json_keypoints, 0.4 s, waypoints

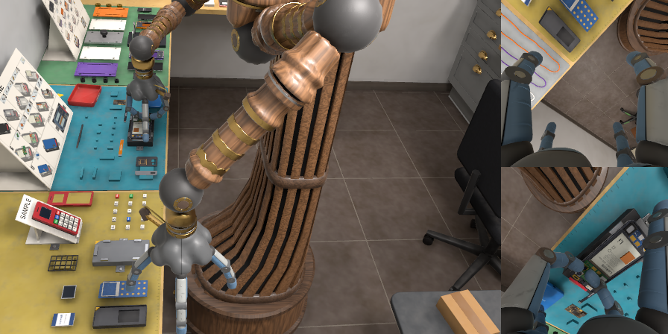R 391 -176 856, -3 0 -100, 100 0 -3, 10, tips 0 -15 163, 143 0 161, 0 15 163, -146 0 158. L 262 686 1020, 0 0 -100, 0 -100 0, 195, tips 0 110 179, 110 0 179, 0 -110 179, -110 0 179. Base. Camera 255 1367 1937, -13 -76 -64, -99 9 9
{"right": {"points": [394.8, -175.4, 975.8, 376.1, -175.6, 856.4, 406.0, -175.5, 855.4], "thumb": [0.0, -15.0, 163.0], "index": [142.7, 0.1, 160.6], "middle": [0.1, 14.5, 162.9], "ring": [-145.5, 0.0, 157.9]}, "left": {"points": [262.1, 686.6, 1139.7, 261.8, 578.7, 1019.9, 261.9, 794.1, 1019.5], "thumb": [0.0, 109.8, 178.8], "index": [109.8, 0.0, 178.8], "middle": [0.0, -109.8, 178.8], "ring": [-109.8, 0.0, 178.8]}, "base": [0.0, 0.0, 0.000]}

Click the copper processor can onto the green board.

{"right": {"points": [395.1, -175.3, 1015.1, 375.9, -175.5, 895.7, 406.7, -175.4, 894.7], "thumb": [0.0, -14.9, 163.8], "index": [146.5, 0.1, 156.9], "middle": [0.1, 14.7, 162.9], "ring": [-145.1, 0.0, 158.3]}, "left": {"points": [262.0, 686.5, 1139.7, 261.9, 578.7, 1019.7, 261.8, 794.1, 1019.6]}, "base": [0.1, 0.1, 0.000]}
